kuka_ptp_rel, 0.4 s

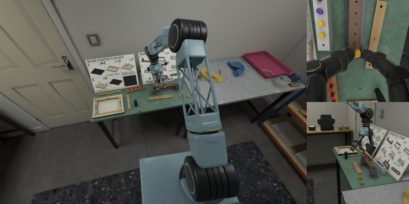R joints 1 55 12 77 -24 56 -164, 841 36 157, -7 -18 -98, -99 -8 8, 9, tips 0 -17 176, 30 111 168, 0 15 178, -30 110 168. Torso joints 607. Camera 14 193 954, 60 -8 -80, -14 -99 0

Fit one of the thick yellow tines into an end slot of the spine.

PTP_REL {A1 0.24, A2 0.71, A3 0.21, A4 -1.01, A5 0.23, A6 1.07, A7 -0.62}
GRIP(0.0)
SET_index({index_x 0.0, index_y -1.1, index_z 0.0})
